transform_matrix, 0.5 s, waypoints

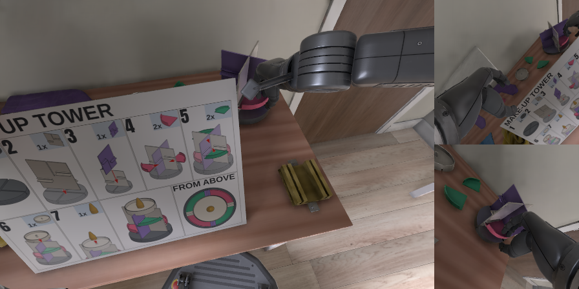R 523 -55 117, 15 -5 -99, 90 43 11, 21, tips 15 29 125, 24 65 125, 6 65 126, -10 41 66, -21 40 59. L 291 319 370, 0 0 -100, -100 -2 0, 55, tips 15 -11 124, 24 -80 126, 6 -83 125, -10 -40 66, -21 -39 60. Base. Head 7 48. Camera 146 12 475, 54 8 -84, 12 -99 -2
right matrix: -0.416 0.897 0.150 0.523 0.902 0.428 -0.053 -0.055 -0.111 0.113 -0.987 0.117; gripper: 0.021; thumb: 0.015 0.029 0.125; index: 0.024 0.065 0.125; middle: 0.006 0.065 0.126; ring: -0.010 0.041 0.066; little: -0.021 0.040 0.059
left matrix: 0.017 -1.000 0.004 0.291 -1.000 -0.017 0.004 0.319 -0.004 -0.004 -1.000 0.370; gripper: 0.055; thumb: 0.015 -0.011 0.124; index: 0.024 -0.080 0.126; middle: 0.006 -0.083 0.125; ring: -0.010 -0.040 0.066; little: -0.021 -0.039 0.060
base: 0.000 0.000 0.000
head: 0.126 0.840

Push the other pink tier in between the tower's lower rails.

right matrix: -0.473 0.881 0.002 0.497 0.881 0.473 -0.009 -0.071 -0.009 -0.003 -1.000 0.144; index: 0.024 0.066 0.125; ring: -0.010 0.040 0.065; little: -0.021 0.039 0.059
left matrix: 0.044 -0.999 -0.005 0.213 -0.998 -0.044 0.034 0.400 -0.034 0.004 -0.999 0.397; gripper: 0.030; thumb: 0.015 -0.024 0.124; index: 0.024 -0.066 0.125; middle: 0.006 -0.069 0.125
